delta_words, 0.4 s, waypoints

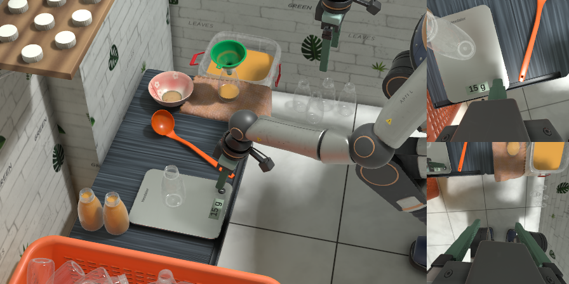R 254 1089 1254, 0 100 0, 38 0 93, 80. L 1 1323 1060, -22 97 8, 41 1 91, 0. Camera 1647, -1 74 67, 100 1 0

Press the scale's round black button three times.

R right 0 L up 20 open 40
